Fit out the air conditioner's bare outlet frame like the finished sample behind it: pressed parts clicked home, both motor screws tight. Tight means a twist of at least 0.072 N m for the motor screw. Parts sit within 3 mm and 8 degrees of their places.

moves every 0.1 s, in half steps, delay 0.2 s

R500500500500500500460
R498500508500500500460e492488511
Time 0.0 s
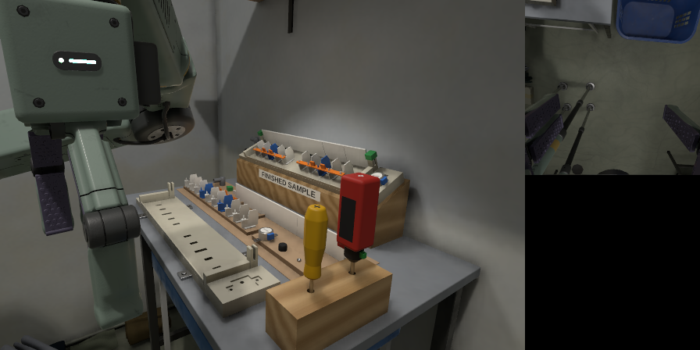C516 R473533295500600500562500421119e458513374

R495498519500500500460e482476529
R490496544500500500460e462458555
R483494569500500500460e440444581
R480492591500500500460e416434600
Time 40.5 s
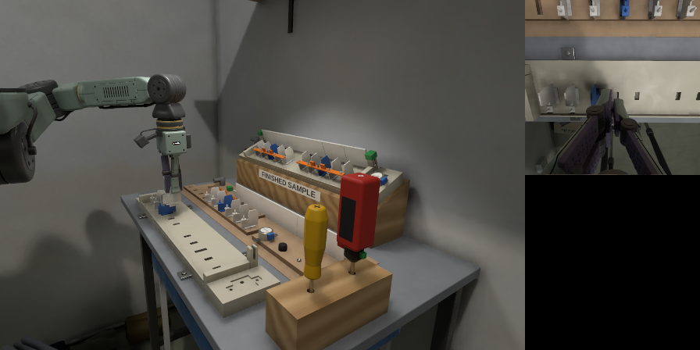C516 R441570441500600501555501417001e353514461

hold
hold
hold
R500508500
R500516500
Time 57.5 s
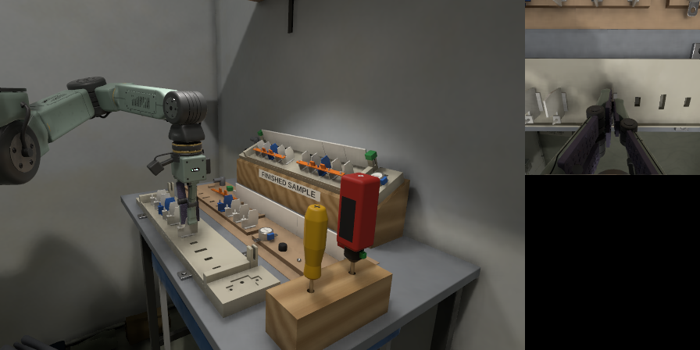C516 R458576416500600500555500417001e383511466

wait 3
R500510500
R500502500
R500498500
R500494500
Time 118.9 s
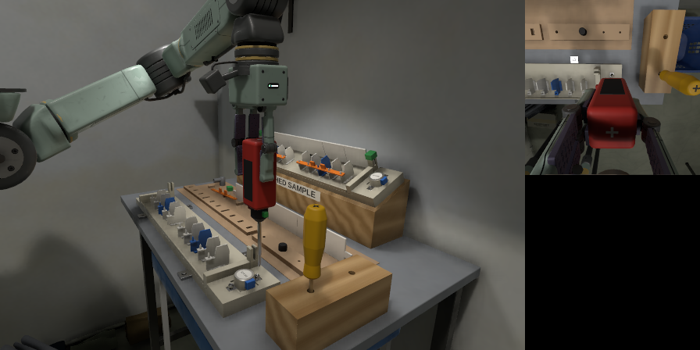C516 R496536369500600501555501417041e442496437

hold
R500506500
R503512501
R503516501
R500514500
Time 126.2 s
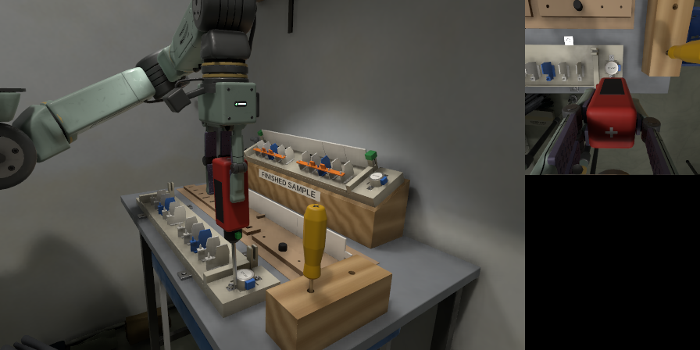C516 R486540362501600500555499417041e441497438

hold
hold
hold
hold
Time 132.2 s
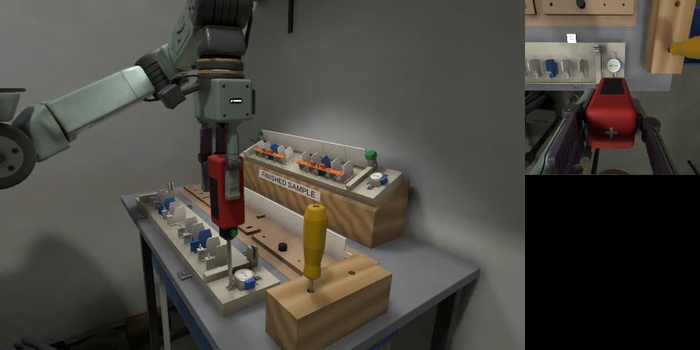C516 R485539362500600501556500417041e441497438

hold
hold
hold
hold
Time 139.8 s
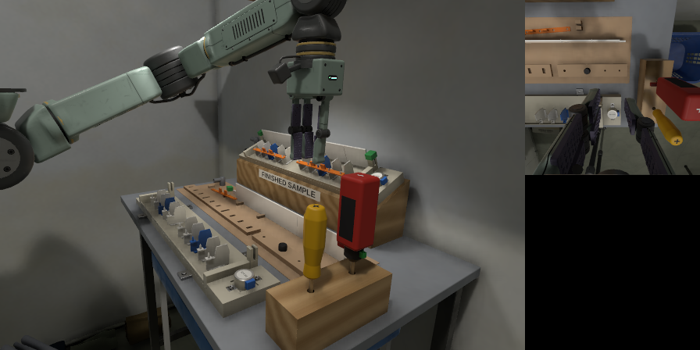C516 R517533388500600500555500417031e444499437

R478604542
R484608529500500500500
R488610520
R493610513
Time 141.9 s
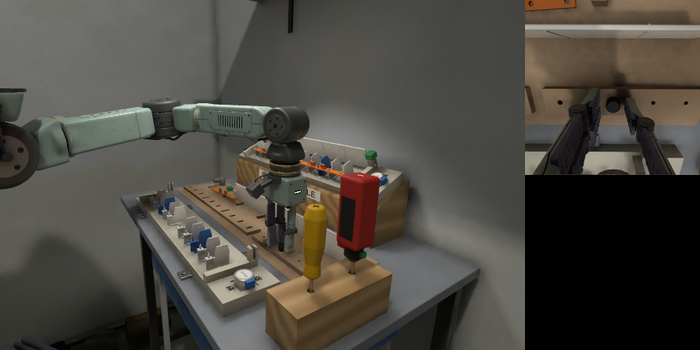C516 R510583401500600500555500417027e435523452

hold
hold
hold
hold
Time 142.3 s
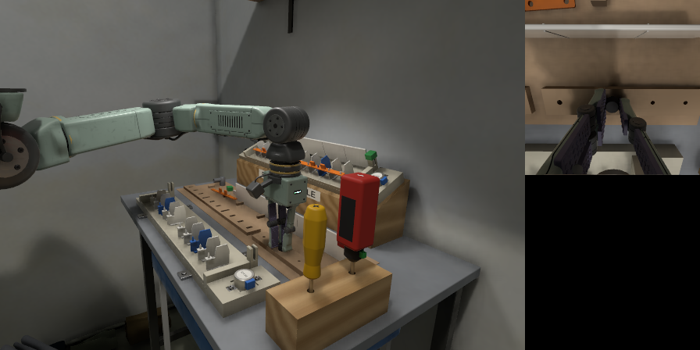C516 R510583401500600500555500417016e435523452

hold
hold
hold
R500486500
R497468502500498500500
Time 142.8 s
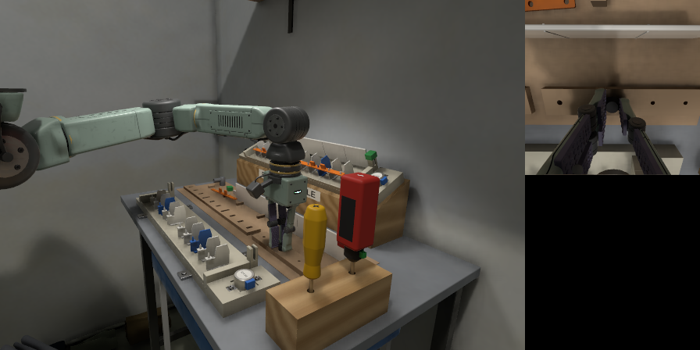C516 R510583401500600500555500417016e435523452

R486444512500494500500
R470432524500486500500
R448438538500478500500
R432452551500470500500
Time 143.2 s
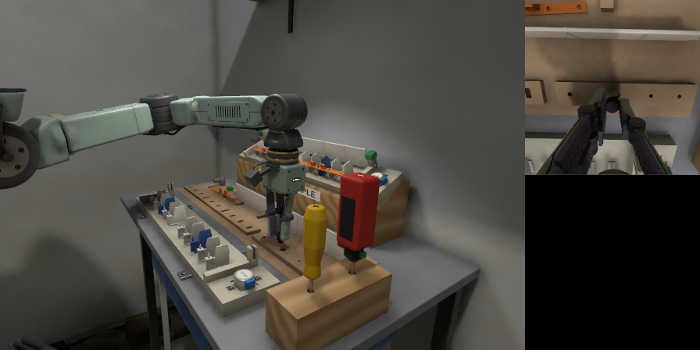C516 R506571405501600500561500421016e432518453

R421468560498466501500
R418478562499464503500
R419488561499464503500
R419492564501462502500
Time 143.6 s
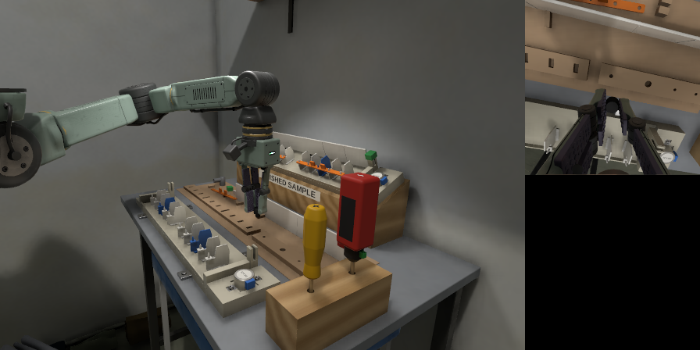C516 R492566415501600500576500435016e415514461

R417498565500462500500
R418500562498464501500
R418500562499464503500
R416500563499462503500
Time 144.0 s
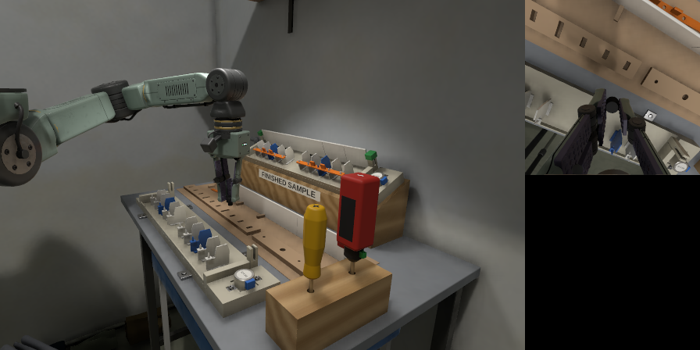C516 R474564429501600500591499460016e393513466

R414500564501462502500
R419500564500464500500
R419500564501464502500
R419500564501464502500
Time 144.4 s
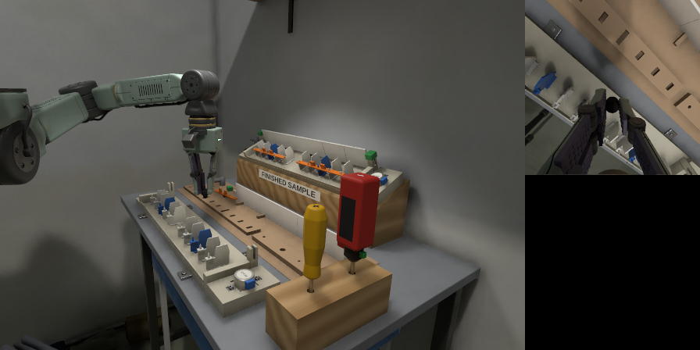C516 R459564441501600500598499482016e372514465

R416500563501462502500
R416500563500462500500
R418500562500464500500e414500465
R419500564500464500500
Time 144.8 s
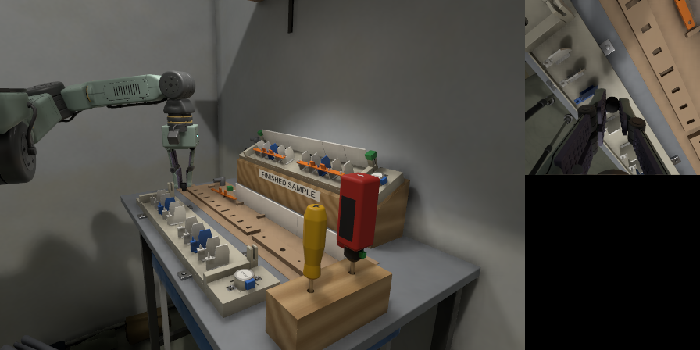C516 R441564454500600500600499509016e352515460

R420504563501464502500
R418508562499464503500
R416514563499464503500
R419522561500464500500
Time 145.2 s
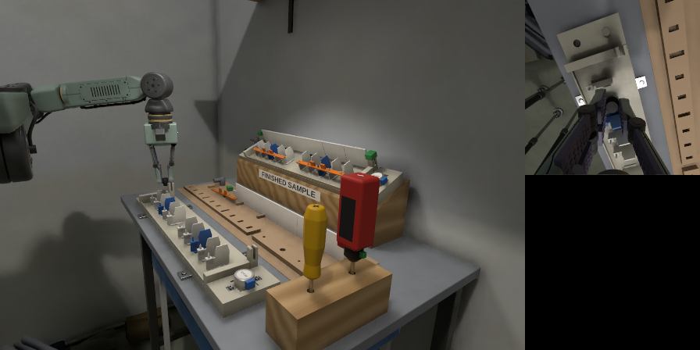C516 R422565468500600500593500537016e336516453

R432538551502470499500
R447552541501476502500
R470552524501486502500
R489538509
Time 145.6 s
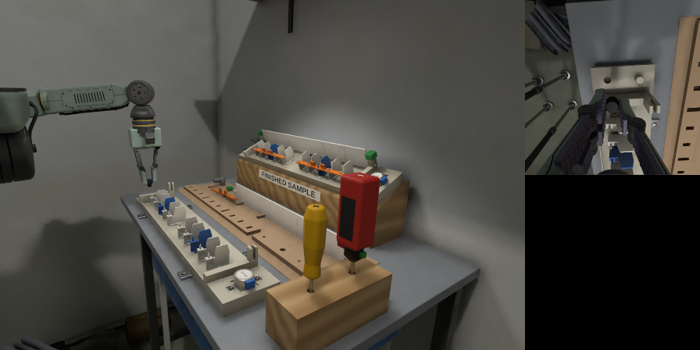C516 R410572477500600500585500553016e326521446

R498522501
hold
hold
hold
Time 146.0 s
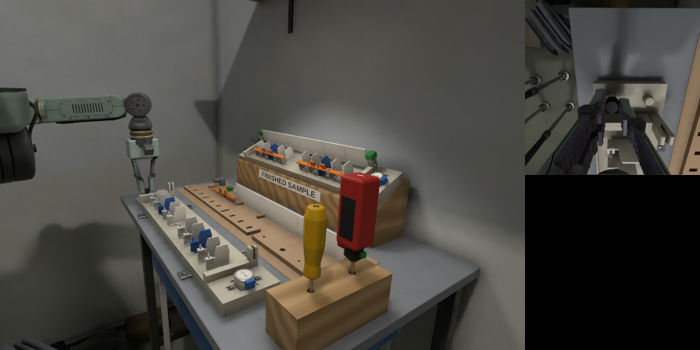C516 R409578479500600500583500555016e325523446

R499508498
R501516497
R501522497
R500522500
R500522500
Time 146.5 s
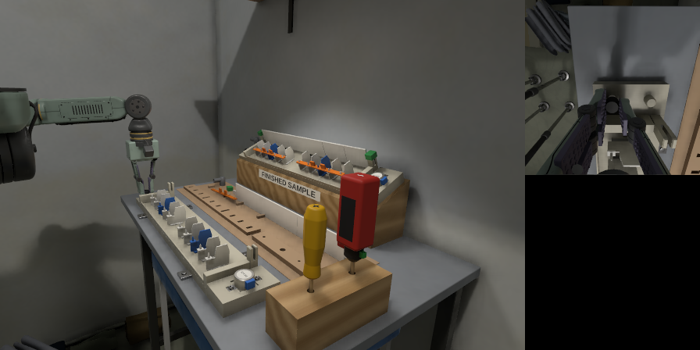C516 R409580478500600500583500555016e325524446

R500526500
R500524500
hold
hold
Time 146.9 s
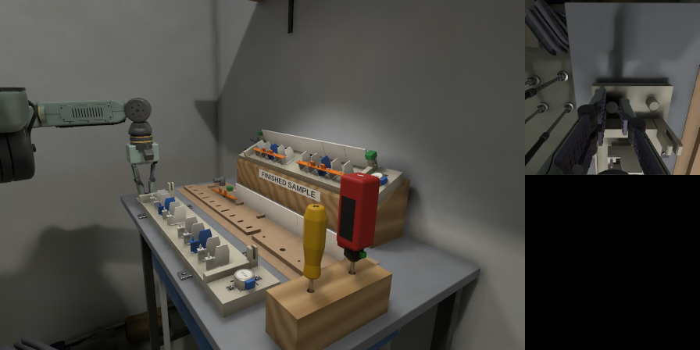C516 R409582478500600500583500555016e325525446

hold
R500508500
R500500500
R500496500
R500494500
hold
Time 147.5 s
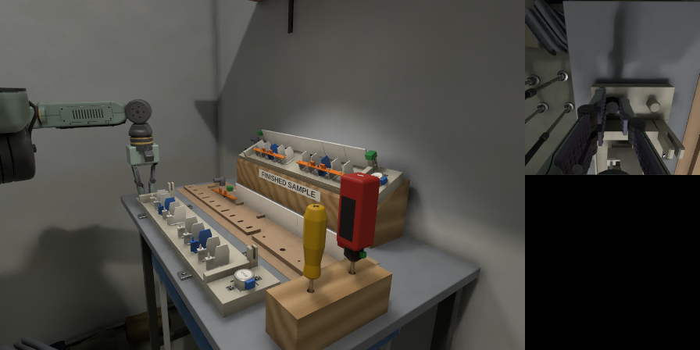C516 R409582478500600500583500555016e325525446

hold
hold
R500496500
R500498500500500500510
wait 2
R500502500
hold
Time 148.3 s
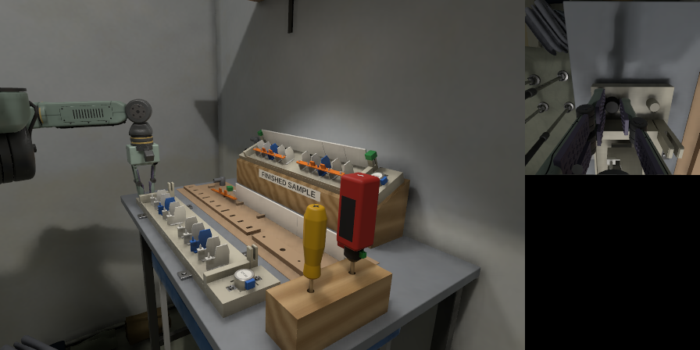C516 R409582478500600500583500555025e325525446

hold
hold
R500486500
R503468498
R517444493
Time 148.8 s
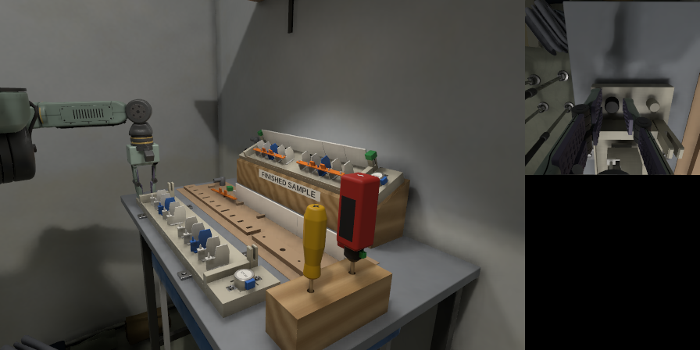C516 R409581478500600500583500555026e325525446

R536430487500500500495
R565430477
R587444467
R602462461
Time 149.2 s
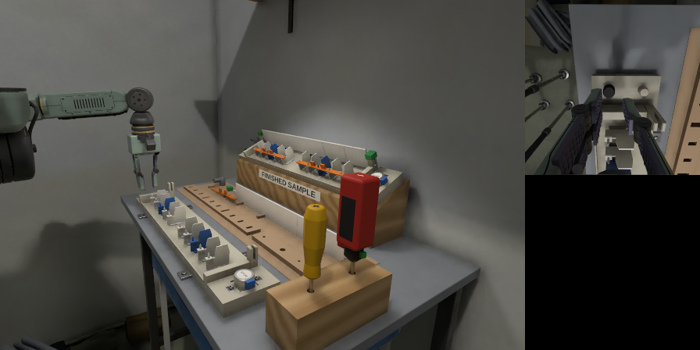C516 R416568476500600500583500555023e330517449

R606476459
R608486460
R607492461
R610496459
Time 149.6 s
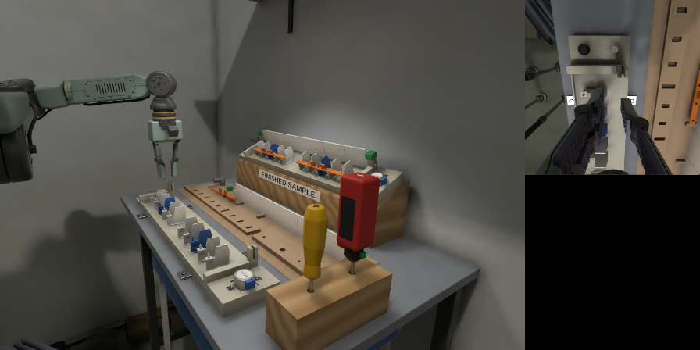C516 R437562468499600500583500555021e348511458

R610498459
R608500460
R607500458
R609500457
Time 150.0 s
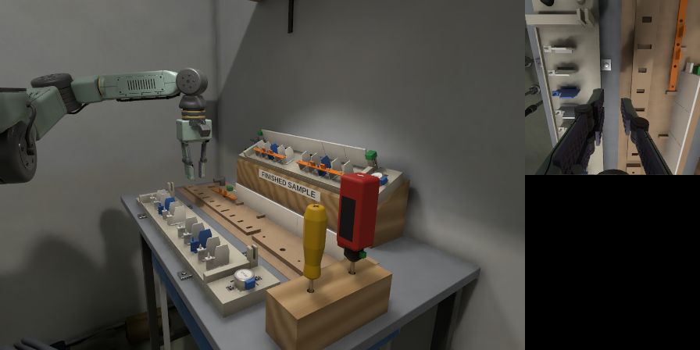C516 R457562461499600500583501555021e370508464

R608500460
R608500460
R610500459
R608504460
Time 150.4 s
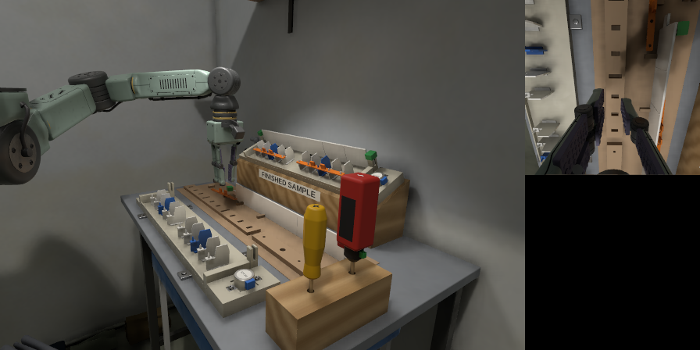C516 R479562452499600500583501555021e393507464

R608508460
R593522466
R575532474
R545538486
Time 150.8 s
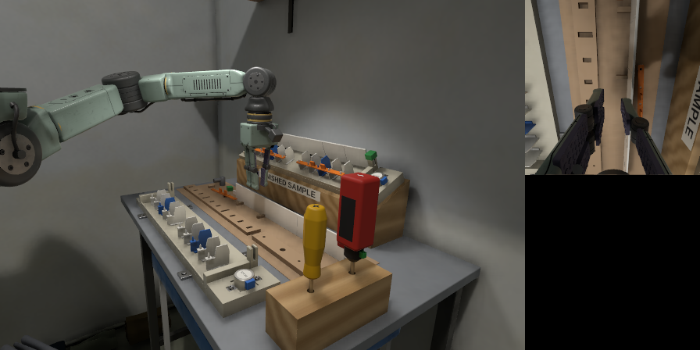C516 R501563444499600500583501555021e415508459

R519534494
R503522501
R500508500
hold
